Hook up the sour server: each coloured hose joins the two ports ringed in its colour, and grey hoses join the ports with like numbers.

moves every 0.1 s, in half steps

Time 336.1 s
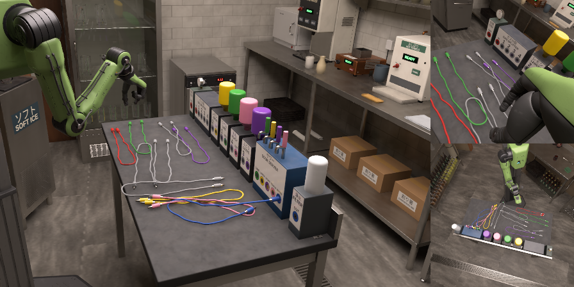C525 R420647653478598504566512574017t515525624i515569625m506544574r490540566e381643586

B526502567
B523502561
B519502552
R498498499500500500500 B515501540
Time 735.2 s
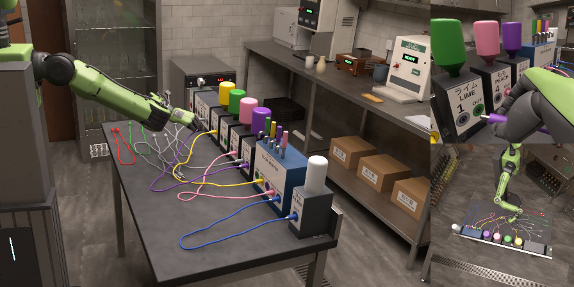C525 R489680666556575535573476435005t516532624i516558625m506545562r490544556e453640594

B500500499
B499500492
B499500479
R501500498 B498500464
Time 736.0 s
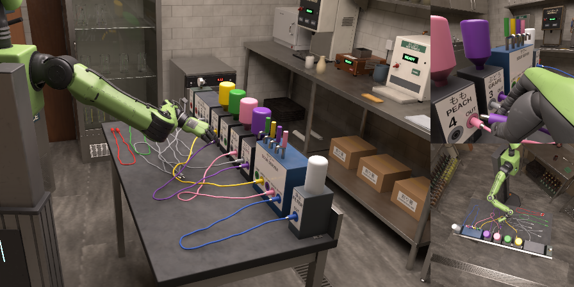C525 R508680633562575523558476422005t516532624i516558626m506545562r490544556e459640570

B496500427
B496500427
B496500429
B496500435
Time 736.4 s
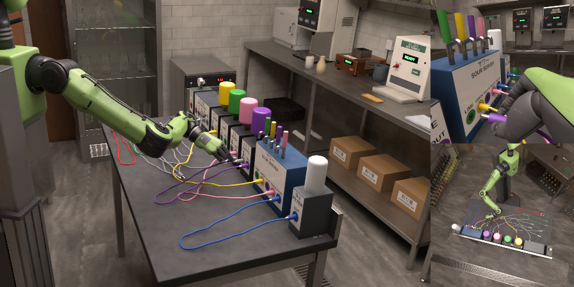C525 R522681593566575509540476412005t516532624i516558626m506545562r490544556e459640542

B496500443
R499498502 B497500453
B498500465
B498500479
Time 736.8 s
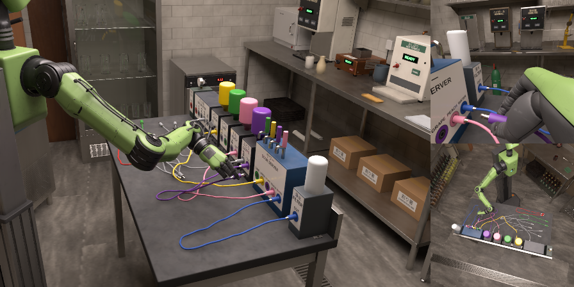C525 R525680565566575499526476407005t516532624i516558626m506545562r490544556e456640524

R498498503
R498498503
hold
hold
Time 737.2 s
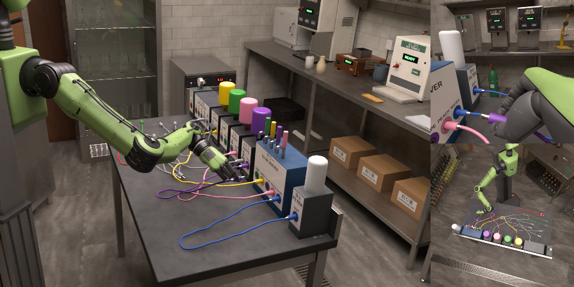C525 R525680563566575498525476406005t516532624i516558626m506545562r490544556e456640522

hold
R503500499
R526500500499502504500i502491497
R550504500499502509500i502490497
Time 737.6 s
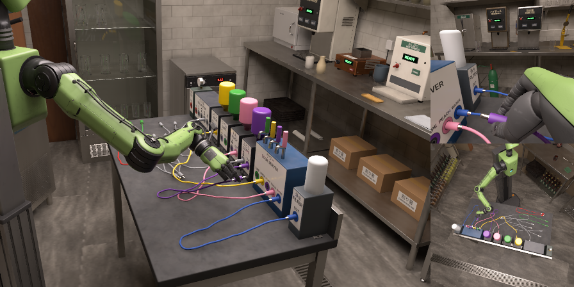C525 R527680563565576498525476406005t516532624i516558626m506545562r490544556e456640524

R568518506502498511500
R570532513507496514500t500511497i502489496
R554544526512492515500t500514496i502487495
R534552539514490514500t500516495i502485494
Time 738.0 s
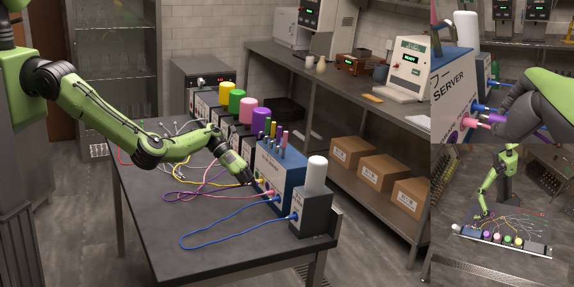C525 R541687566557582504530484406004t517532624i517558625m506545562r490544556e457644534

R517548540515490510500t500518494i502483493
R507536533511492505500t501520493i503481492
R502520518508494503500t501518494i503483493
R500506507t501516495i502485494
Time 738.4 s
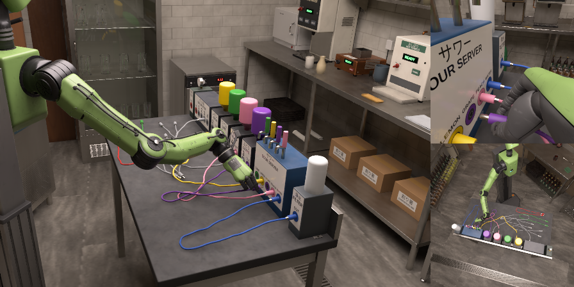C525 R543695573552585513535493407004t516532624i517557625m506545562r490544556e456647540

Rt500509497i500492497
hold
R502500501
R509500501502500501500
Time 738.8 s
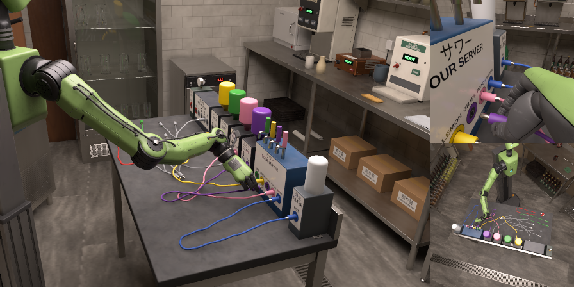C525 R544695573552585514536494407004t516532624i516558625m506545562r490544556e456647540

R517500504503500502500
R517500504
R514500504504500501500
R512500503
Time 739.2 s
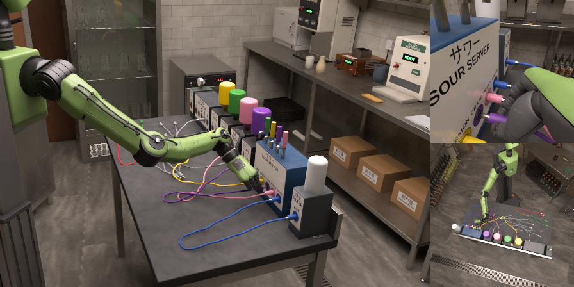C525 R547696574551585516536496407004t516532624i516558625m506545562r490544556e457646543

R511498505
R505500503502500501500
hold
Rt502510497i502490496
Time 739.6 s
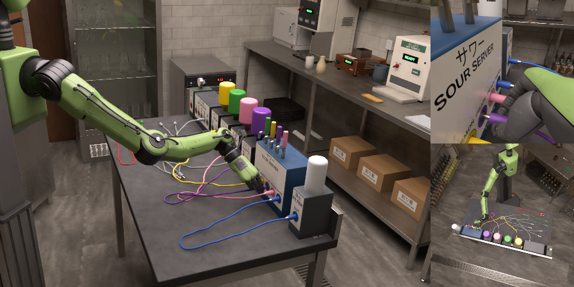C525 R548696574550585517536498407004t516532624i516558625m506545562r490544556e457646545

Rt502512497i502487496
Rt502516495i503483494
R504498501t502522492i504478491
R508498503502500501500t503525490i505475488
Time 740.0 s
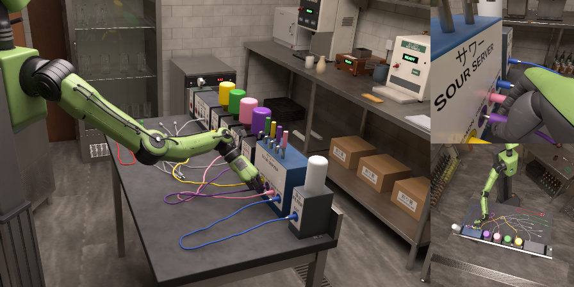C525 R548696574550585517536498407004t516532624i516558625m506545562r490544556e457646545

R508500506t503527489i505474487
R510500507503500499500t504526489
R512500508503500499500
R512500508503498499500
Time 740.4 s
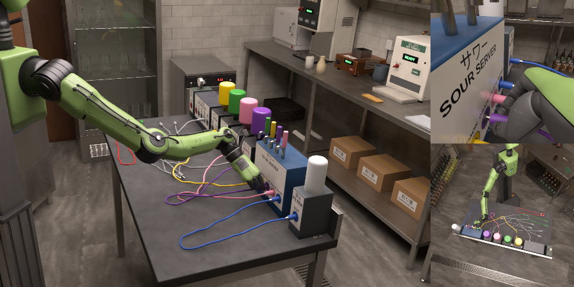C525 R550695575550585519535500406003t515533624i516558625m506545562r490544556e457645547

R509502508502498501500
R512500508
R512500508503500499500t506525490
hold
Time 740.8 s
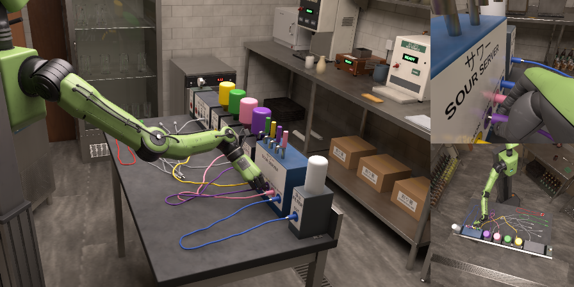C525 R551695575549585519535501406002t513534623i516558625m506545562r490544556e458645549

hold
R504502505t506519493i504479491
R501502503498498499500t502506499i501493498
R499502502t499499500i499501500
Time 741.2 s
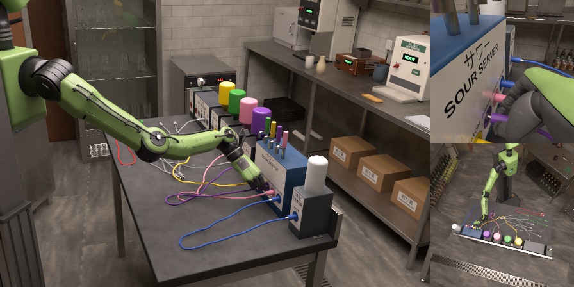C525 R550695575549585519535500406003t514534623i517559626m506545562r490544556e458645548

R496500499498498499500t499498500i499502500
R486500496491488496500t499497500i499503500
R477500492484476494500t500496500i500503500
R474498488482472495500t501497500i500504499m500499505r500498504
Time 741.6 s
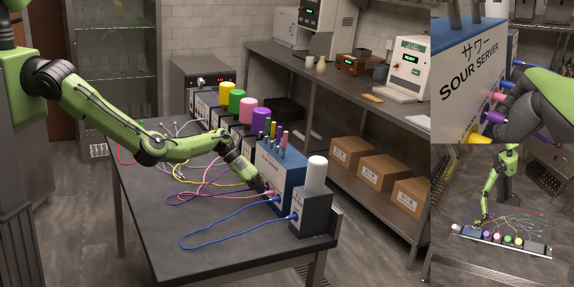C525 R548696575550585518544493410009t513530624i515563626m506545562r490544556e456646541

R479500488483474496500m500499504r500497506
R486502496489482498500t502499501m500499508r500498507
Rm500500505r500499506
Rm500501504
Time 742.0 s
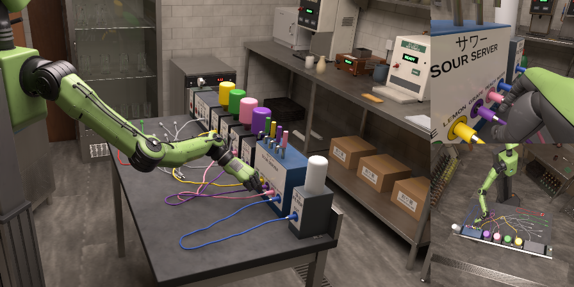C525 R545695573549585517555485418012t515528624i515566625m506543570r490541563e455646534

Rm500500502r500500502
Rt500505500i499498500m500500504r500500501
Ri500497501r500500501
Rt500505500
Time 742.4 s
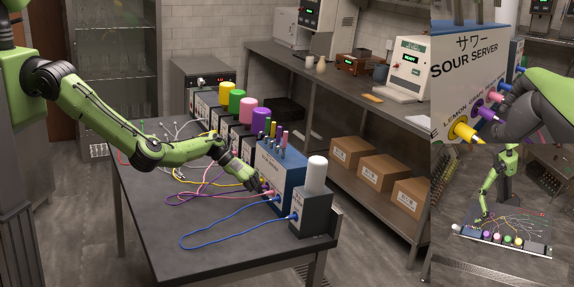C525 R545695573549585517555485418008t515532625i515565625m507544574r490540566e455646534

R499500502t500505500i500495500
Rt500505500i500493500
Rt500505500i501493500
Rt500505500i501493500
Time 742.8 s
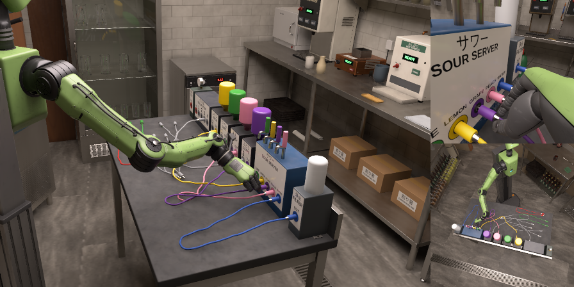C525 R544696573549585517555485418000t515536625i516559626m506544575r490540566e455646534

Rt500506500i501494500
Rt501507498i501492498m500500499
Rt502519494i503480493m500500497r500500498
Rt504529487i506470486r500500497
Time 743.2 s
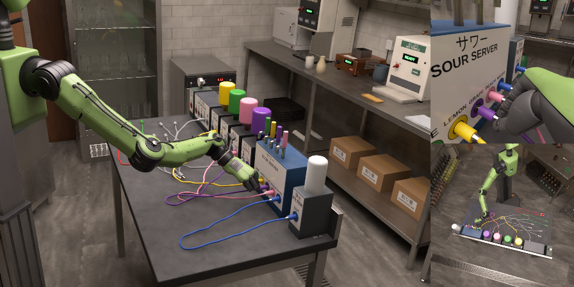C525 R544695573549585517555485418000t514538625i516557627m506544573r490540565e455646534

Rt505534484i507465482m500500497r500500497
Rt505534483m500500497r500500497
R502500501i507465482m500500497r500500497
Rm500500497r500500497
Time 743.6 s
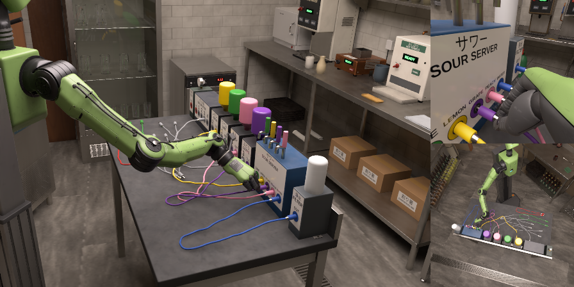C525 R544695573549585517555485418000t514539625i516556627m507544569r490541561e455646534

R503500502m500500497r500500497
R507500504m500500497r500501497
R512498508503500499500m500500497
R518498512504500501500m500500497r500501498
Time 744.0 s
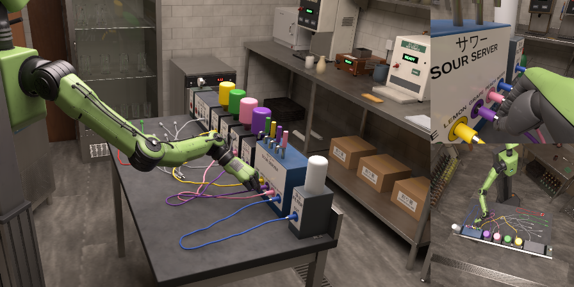C525 R545695573549585518554486417000t514539625i516556627m507544565r490541557e455646535

R523498515504498501500r500501498
R527498518504498501500m500501498
R529496517r500501499
R529496514
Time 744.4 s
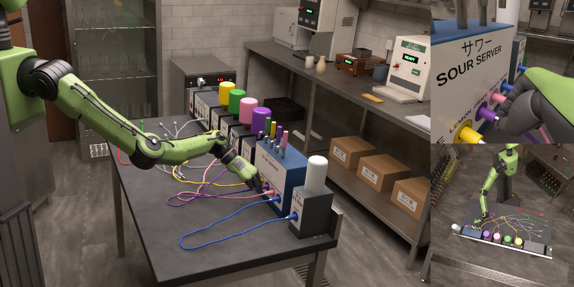C525 R546695574548586518554488416000t513539625i516556627m507545563r490543556e456646538

hold
R524500511
hold
hold
R516502508t506530486i506469484m500500501r500500501
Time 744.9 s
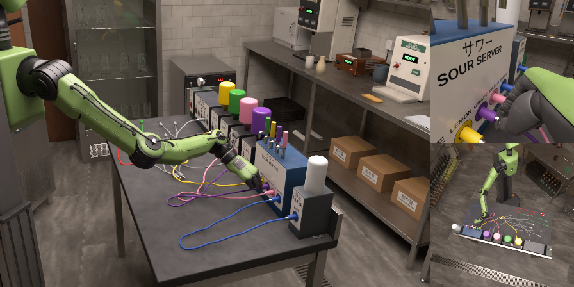C525 R546695574548586518553488416000t512539625i516556627m507545563r490543555e456646539

R511502505501496496500t504513494i503486493m500500502r500499505
R504504501499496497500t503493499i500506498m500500506r500497507
R498502499497496498500t502486500i499512499m500499506r500499506
R494498498t502484500i499513499r500499506
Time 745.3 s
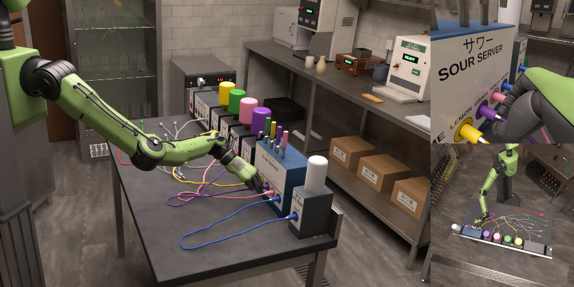C525 R546695575549585518555486418005t515533624i516561625m507545568r490541562e456646536

R487492494497500498500t501490501i499512500m500500502
R479472491493504496500i500504500m500500502
R471452490491506492500t500501500i500499500
R451442491489508491500t500501500m500500502
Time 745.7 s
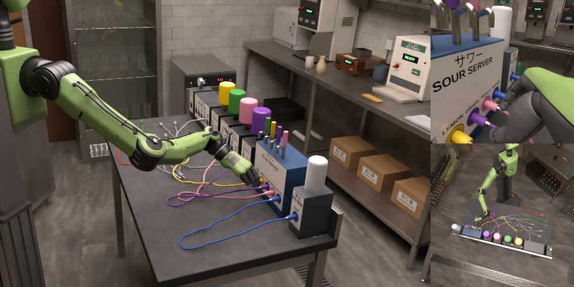C525 R541688572553584512552479417018t515524624i515570625m507544571r490540566e456643531

R432446494488508492500m500500502
R427460495489506495500
R432478494492504497500m499500502
R458492494
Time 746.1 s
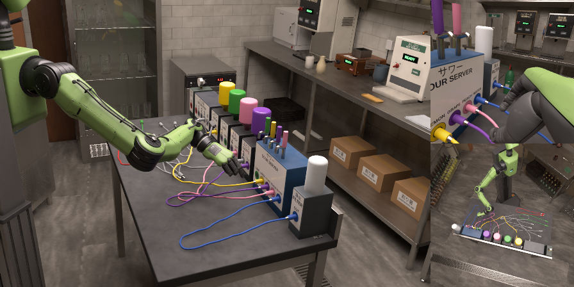C525 R526680571557582504547471417018t515524625i515570625m506544573r490540566e456640524

R487498498
R499500502m500500501
R499502502500500500500
R500500500
